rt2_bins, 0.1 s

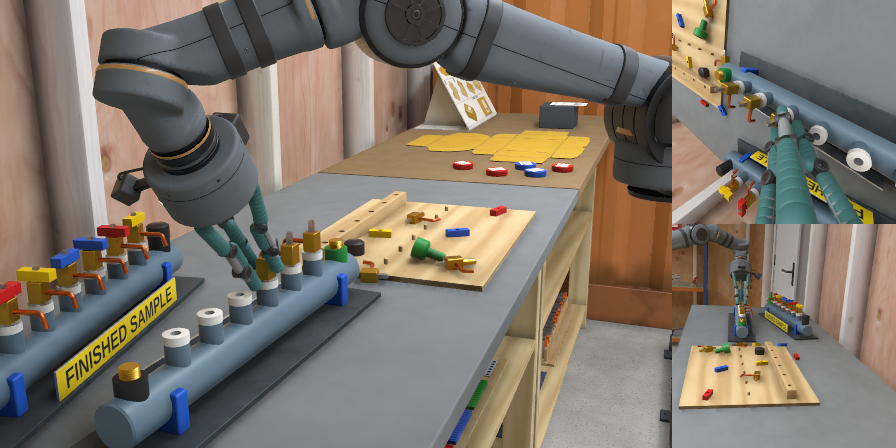R 608 181 112, 0 -61 -79, -85 42 -32, 21. Base. Camera 179 925 397, 39 -88 -27, -92 -40 -2

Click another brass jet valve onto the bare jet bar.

0 128 128 128 128 128 128 255 128 128 128
